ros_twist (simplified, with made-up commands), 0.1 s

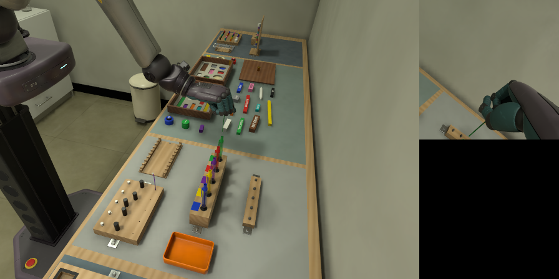R 673 67 209, 52 -10 -85, 86 5 52, 0, tips 35 65 102, 19 43 64, 6 40 64, -10 37 58, -22 38 55. Base. Camera 752 -544 649, -16 75 -64, 97 25 5

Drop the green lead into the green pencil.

twist: {linear: {x: 0.003, y: -0.002, z: -0.039}, angular: {x: 0.00, y: 0.00, z: 0.00}}
gripper: {position: 0.000}
thumb: {thumb_x: 0.000, thumb_y: 0.000, thumb_z: 0.000}
index: {index_x: 0.000, index_y: 0.000, index_z: 0.000}
middle: {middle_x: 0.000, middle_y: 0.000, middle_z: 0.000}
ring: {ring_x: 0.000, ring_y: 0.000, ring_z: 0.000}
little: {little_x: 0.000, little_y: 0.000, little_z: 0.000}
cmd_vel: {linear: {x: 0.000, y: 0.000}, angular: {z: 0.00}}
